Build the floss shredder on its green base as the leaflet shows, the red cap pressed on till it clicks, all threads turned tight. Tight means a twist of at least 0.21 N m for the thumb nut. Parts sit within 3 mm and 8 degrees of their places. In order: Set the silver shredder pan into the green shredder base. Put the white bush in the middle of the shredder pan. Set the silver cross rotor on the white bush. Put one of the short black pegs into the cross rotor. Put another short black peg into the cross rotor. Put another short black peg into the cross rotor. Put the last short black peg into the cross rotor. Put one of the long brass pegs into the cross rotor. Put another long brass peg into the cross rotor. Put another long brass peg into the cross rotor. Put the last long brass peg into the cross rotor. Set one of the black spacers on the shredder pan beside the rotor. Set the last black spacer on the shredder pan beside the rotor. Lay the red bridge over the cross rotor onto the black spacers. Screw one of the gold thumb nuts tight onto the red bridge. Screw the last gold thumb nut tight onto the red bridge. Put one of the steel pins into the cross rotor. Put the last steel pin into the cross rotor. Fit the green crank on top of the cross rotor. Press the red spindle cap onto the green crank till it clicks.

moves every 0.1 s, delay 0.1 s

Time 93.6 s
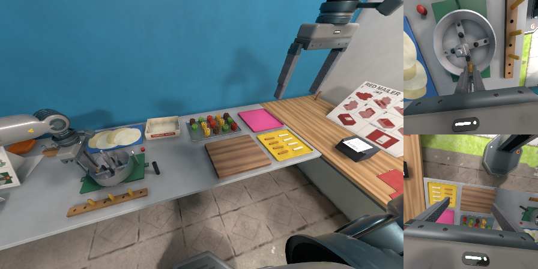C541 R574546350500600500404500473128e628484285 L376632340500600500528500404011e344542264

L500502499500500500510
L500501499500500500508
L500500499
L500494499
L500486499
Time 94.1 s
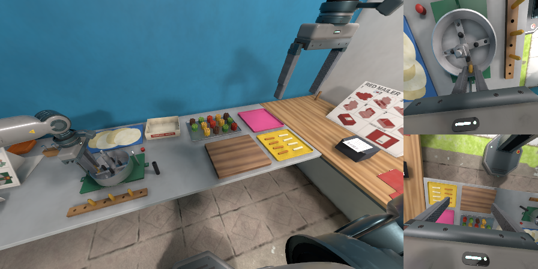C541 R574546350500600500404500473128e628484285 L376632340500600500528500404019e344542264

L501475498
L502469496e501483497
L506473489
L511483481500500500505
L519495469
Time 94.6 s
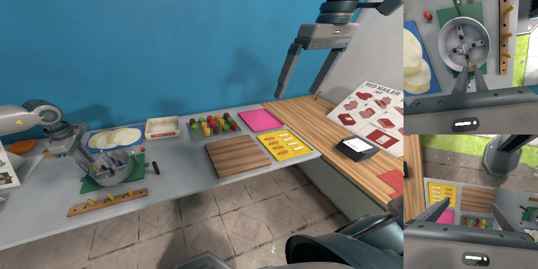C541 R574546350500600500404500473128e628484284 L377621338500600500528500404019e343537262

L525502461
L534507456
L541509458e498499494
L549510464e503497506
L554509472
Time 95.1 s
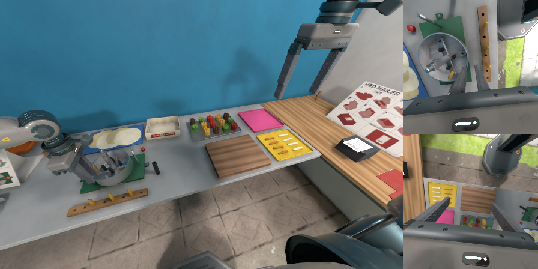C541 R574546350500600500404500473128e628484285 L393623320500600500528501404024e341536256

L558509482
L558509490
L553509496e524498543
L546507500e522497538
L533505500
